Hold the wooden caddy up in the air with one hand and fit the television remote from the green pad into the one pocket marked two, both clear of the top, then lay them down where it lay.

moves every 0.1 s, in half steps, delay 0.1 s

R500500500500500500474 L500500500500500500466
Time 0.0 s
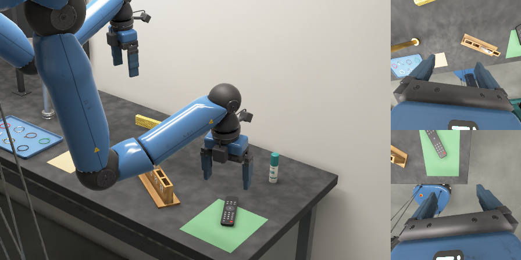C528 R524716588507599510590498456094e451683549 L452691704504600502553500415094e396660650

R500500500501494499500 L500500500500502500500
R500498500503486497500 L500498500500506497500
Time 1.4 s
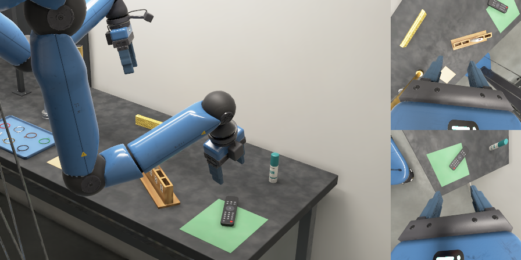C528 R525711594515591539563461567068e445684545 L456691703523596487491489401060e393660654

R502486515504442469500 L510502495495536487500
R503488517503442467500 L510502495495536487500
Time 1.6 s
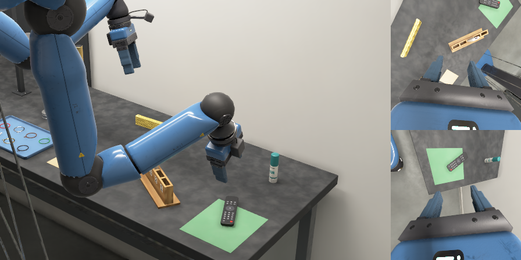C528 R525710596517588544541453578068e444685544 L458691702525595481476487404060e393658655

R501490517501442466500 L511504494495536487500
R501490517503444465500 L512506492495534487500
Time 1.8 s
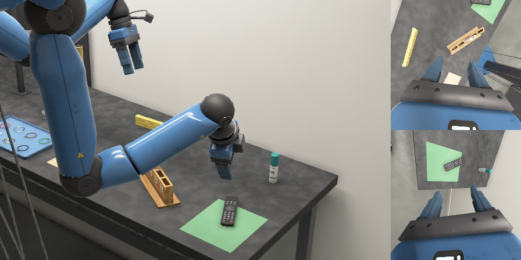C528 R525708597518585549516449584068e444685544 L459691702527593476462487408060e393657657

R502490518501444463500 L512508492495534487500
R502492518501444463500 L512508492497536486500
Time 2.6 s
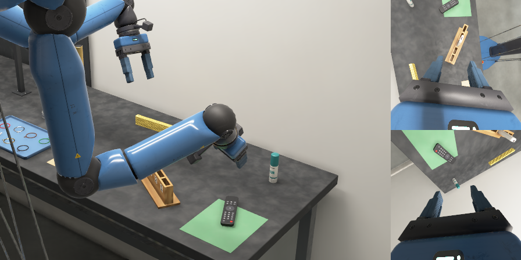C528 R526707606517573567423467555068e442685544 L464697698525586455418494444060e397649663

R501512520503452459500 L505516488498526490500
R501514520503456462500 L502514491498518493500
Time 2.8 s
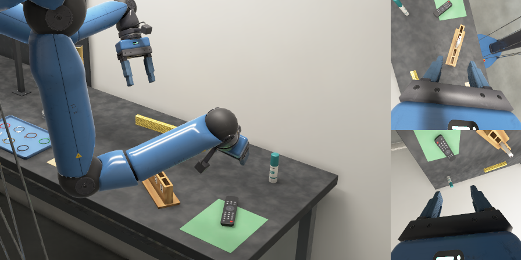C528 R526708609515570570410480539068e443685544 L464700696523584451412497453060e399646664

R501512514502466469500 L501510493498512496500
R500508508501478479500 L500508494500510497500
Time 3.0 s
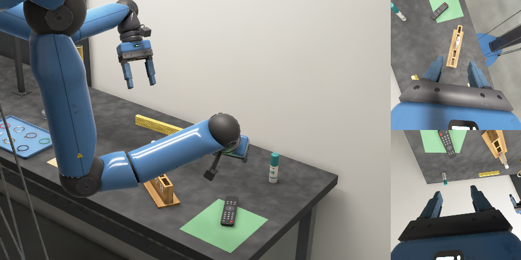C528 R526710611513567573403493524068e444685544 L464701696522583449409499459060e400644665

R500504506500488489500
L500500500500502500500
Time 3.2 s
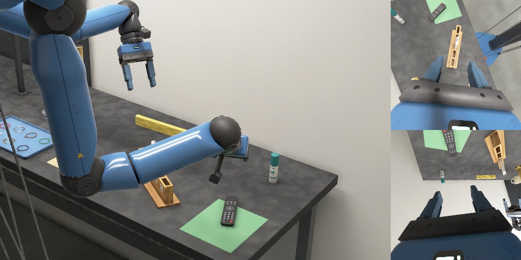C528 R526711612512566574401499517068e444685544 L464702695521583448408500462060e400643665

hold
hold
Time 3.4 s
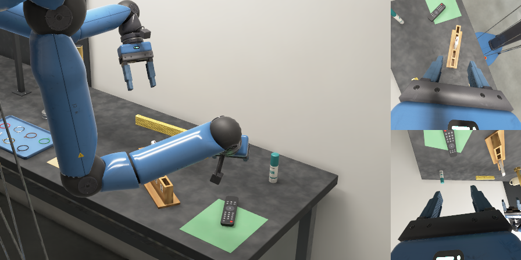C528 R526711612512566574401500516068e444684544 L465702695521583448407500462060e401643665

hold
R499502499 L499504499
R499512499e499512499 L499512499e500512500
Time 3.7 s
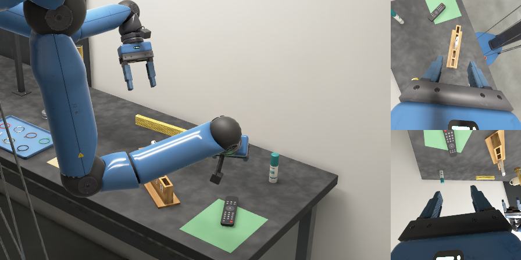C528 R526711612512566574401500516068e444685544 L465702695521583448407500462060e401642665

R500522500e500524500 L500522500e500526500
R500532500e500536500 L500532500e500536500
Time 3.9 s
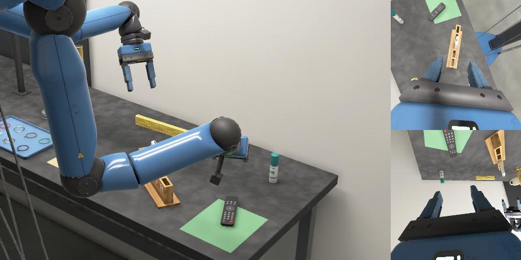C528 R526711612512566574401500516068e444685544 L464703695521583448407500462060e401643665

R500542500e500540500 L501540501e500538500
R500550500e499542499 L500550500e501538501
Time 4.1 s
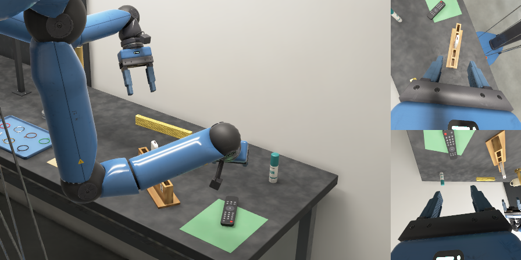C528 R526716612512566574401500516068e444689544 L464707695521583448407500462060e401647665

R501548499e499540499 L500548500e501538501
R500542500e500540500 L500542500e500540500
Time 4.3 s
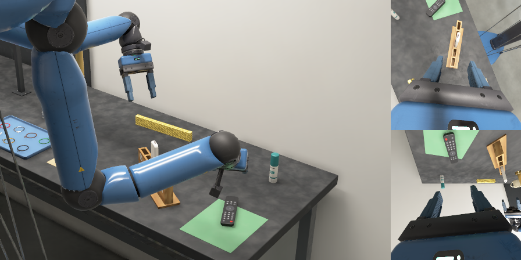C528 R526721612512566574401500516068e444694544 L465713695521583448407500462060e401651665

R499538499e500540500 L500538500e500542500
R499538499e500540500 L500540500e500542500
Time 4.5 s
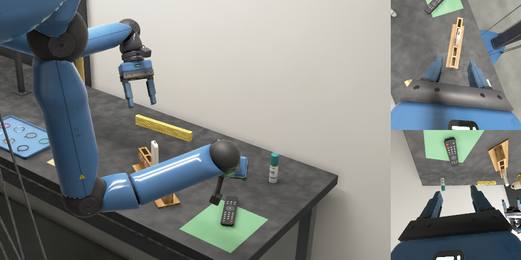C528 R526726612512566574401500516068e444698544 L465718695521583448407500462060e401656666

R500540500e500540500 L500542500e500542500
R500542500e500540500 L500540500e500542500
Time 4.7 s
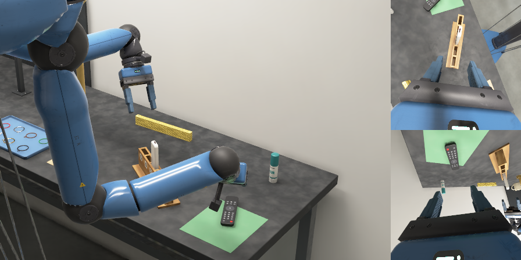C528 R526731612512566574401500516068e444703544 L465722695521583448407500462060e401660666

R500542500e499540499 L500540500e500542500
R500540500e499540499 L500540500e500542500
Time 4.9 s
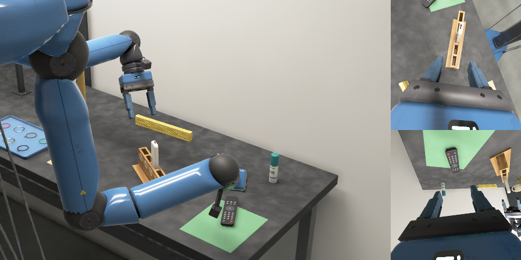C528 R526735612512566574401500516068e444708544 L465727695521583448407500462060e401665665

R500540500e500542500 L499540499e500542500
R500538500e500540500 L499538499e500542500
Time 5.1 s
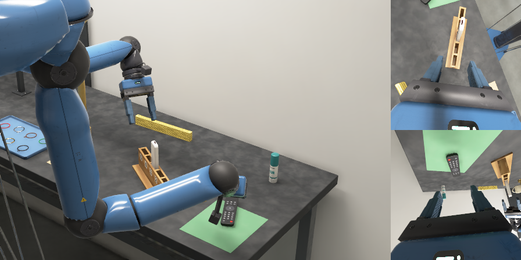C528 R526740612512566574401500516068e444712544 L465732695521583448407500462060e401670665

R499540499e499540499 L500540500e500540500
R499540499e499540499 L500540500e500540500
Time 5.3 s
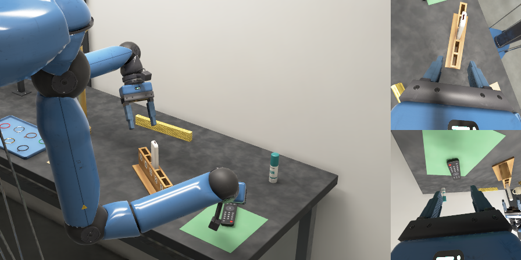C528 R526744612512566574401500516068e444717544 L464735695521583448407500462060e401674665

R500536500e500540500 L500538500e500540500
R500538500e500540500 L500540500e500540500
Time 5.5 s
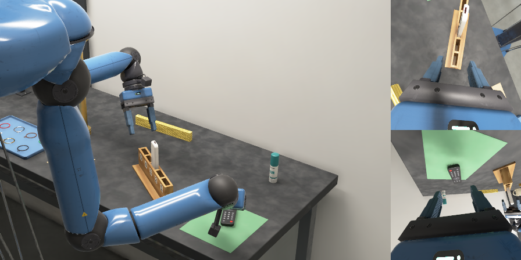C528 R526749612512566574401500516068e444721544 L465741695521583448407500462060e401679665

R500538500e500540500 L500536500e500542500
R500530500e500540500 L500528500e499544499
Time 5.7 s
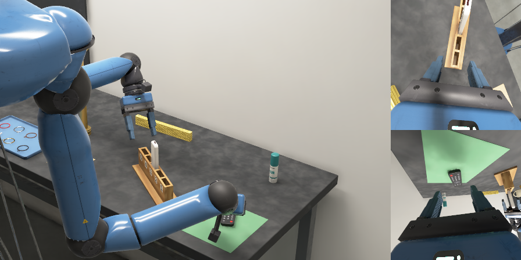C528 R526754612512566574401500516068e444726544 L465745695521583448407500462060e401683666

R500518500e501530501 L500518500e499534499
L499508499
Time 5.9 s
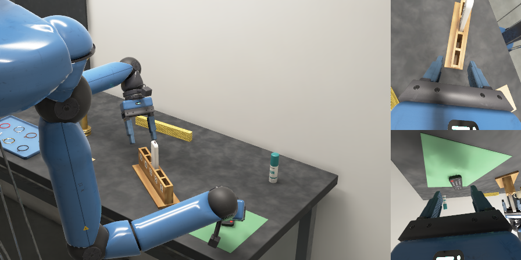C528 R526757612512566574401500516068e444730544 L465749695521583448407500462060e401688665

hold
hold
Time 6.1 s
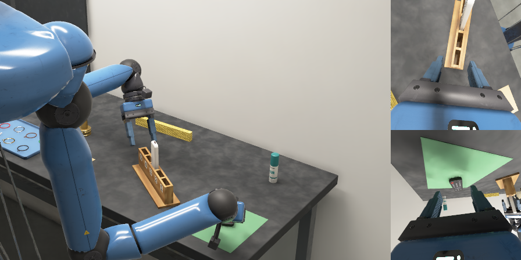C528 R526758612512566574401500516068e444732544 L465750695521583448407500462060e401690665

hold
hold
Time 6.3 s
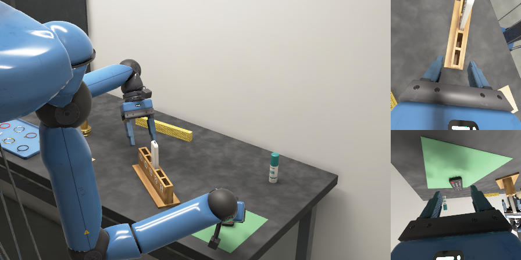C528 R526758612512566574401500516068e444732544 L464750695521583448407500462060e401690665

R502510510 L502514491
R502520521 L508530480
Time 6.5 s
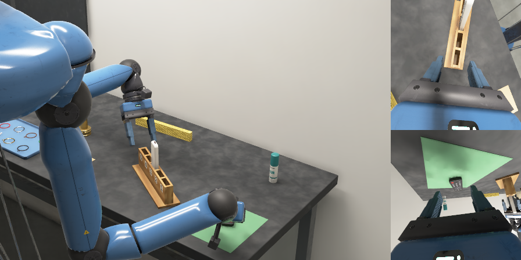C528 R526758612512566574401500516068e444732544 L464750695521583448407500462060e401690665

R504528531 L512546470
R506534538 L513554466
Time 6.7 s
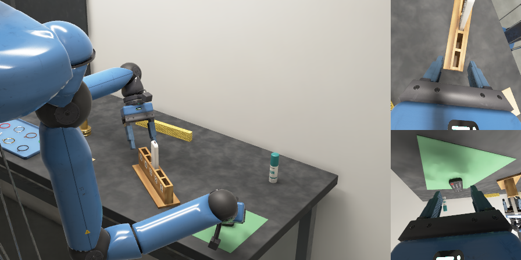C528 R527760614512566574401500516068e445732544 L465753693521583448407500462060e401691664

R504532534 L510550468
R502524524501500499488 L509536476501500499488
